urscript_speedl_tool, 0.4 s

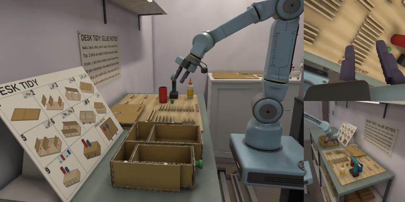R 131 169 976, -49 87 8, -54 -38 75, 32. Base. Camera 1205, -1 26 96, 100 3 0

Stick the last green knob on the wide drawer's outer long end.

speedl(in_tool([-0.091, 0.115, 0.017, 0.04, -0.04, 0.70]), a=5)
rq_move(143)
set_base([0.000, 0.000, 0.000])
